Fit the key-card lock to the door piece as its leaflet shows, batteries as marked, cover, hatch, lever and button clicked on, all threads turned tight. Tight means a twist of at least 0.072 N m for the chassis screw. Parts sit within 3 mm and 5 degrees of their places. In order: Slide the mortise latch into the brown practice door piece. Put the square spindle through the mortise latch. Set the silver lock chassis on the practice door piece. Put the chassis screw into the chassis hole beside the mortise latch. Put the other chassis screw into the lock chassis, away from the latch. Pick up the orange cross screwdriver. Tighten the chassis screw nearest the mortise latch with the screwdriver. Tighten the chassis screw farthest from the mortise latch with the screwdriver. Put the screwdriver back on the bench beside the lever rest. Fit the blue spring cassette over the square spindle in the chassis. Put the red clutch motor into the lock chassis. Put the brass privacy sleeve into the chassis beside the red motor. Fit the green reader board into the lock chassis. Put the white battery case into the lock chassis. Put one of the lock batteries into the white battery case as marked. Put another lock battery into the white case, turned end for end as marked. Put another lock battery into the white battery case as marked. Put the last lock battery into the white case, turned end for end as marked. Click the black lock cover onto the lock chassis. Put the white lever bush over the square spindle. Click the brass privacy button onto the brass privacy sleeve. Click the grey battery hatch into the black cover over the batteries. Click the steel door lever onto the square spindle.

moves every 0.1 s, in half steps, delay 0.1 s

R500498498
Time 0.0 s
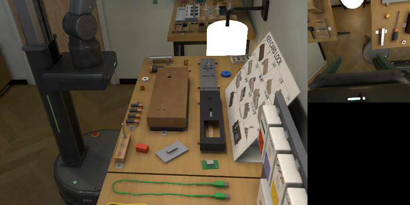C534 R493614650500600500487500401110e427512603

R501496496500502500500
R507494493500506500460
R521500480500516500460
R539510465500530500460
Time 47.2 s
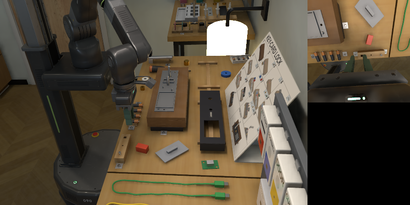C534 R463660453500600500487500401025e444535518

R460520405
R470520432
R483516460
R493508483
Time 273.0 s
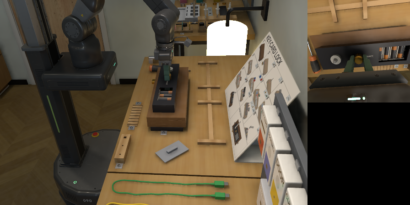C534 R499657520500600500486500401026e458523557

R498502500
R498500500
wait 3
R498500502500500500510
R498500502500500500509
hold
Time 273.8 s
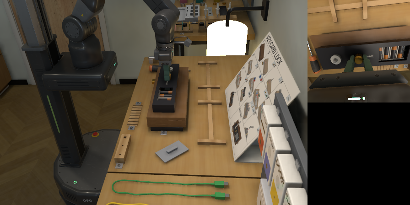C534 R499657520500600500486500401026e458523557

hold
R498498500
R498490500
R498484500
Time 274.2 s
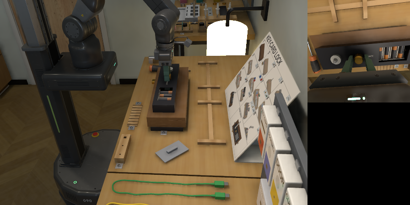C534 R499657520500600500486500401035e458523557

R498478502
R498474502
R498478500
R498484500
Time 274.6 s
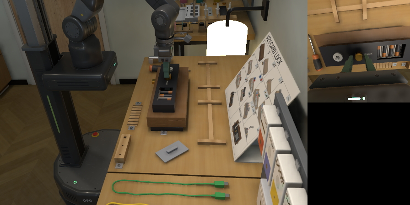C534 R499652521500600500486500401035e455521558

R500486500
R500486502
R498490502
R498494502
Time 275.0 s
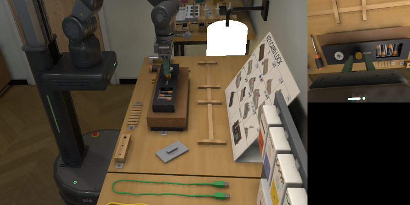C534 R499649520500600500486500401035e453520559

hold
hold
hold
R498506500
R498514500
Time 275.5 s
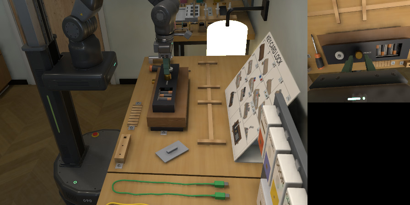C534 R499649521500600500486500401035e452520559

R498526502
R498532502
R498528500
R498518500
